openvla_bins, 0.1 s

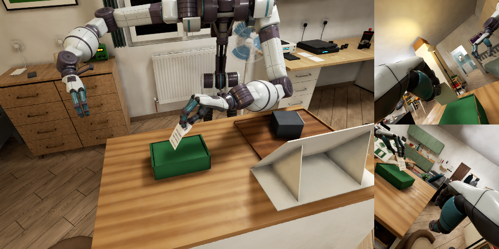R -455 -61 926, 19 94 29, 35 21 -91, 50, tips 22 23 153, 30 93 155, 6 93 155. L -8 -8 790, -66 75 9, 59 44 68, 0, tips 22 -50 152, 30 -63 154, 5 -66 154. Base. Camera 640, -5 -82 -57

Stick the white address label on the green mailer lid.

128 128 128 128 128 128 107 128 128 128 128 128 128 128 128 128 124 129 127 128 128 127 0 128 128 128 128 128 128 128 128 128 128 128 128
